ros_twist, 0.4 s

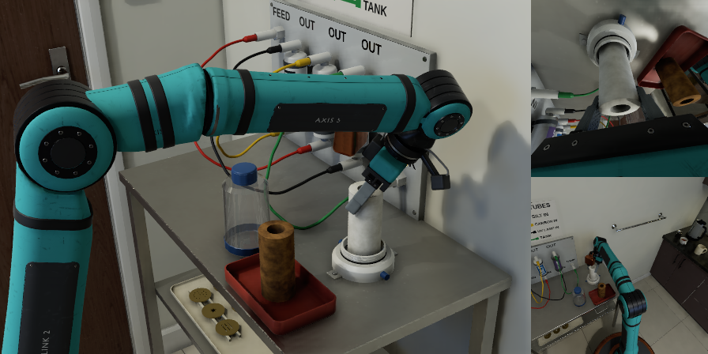R 669 81 139, -35 40 -85, -75 -66 0, 58. Camera 182 -844 719, 29 84 -46, 94 -34 -4

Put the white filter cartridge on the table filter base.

twist: {linear: {x: -0.001, y: 0.000, z: -0.001}, angular: {x: 0.02, y: 0.01, z: 0.00}}
gripper: {position: 0.048}
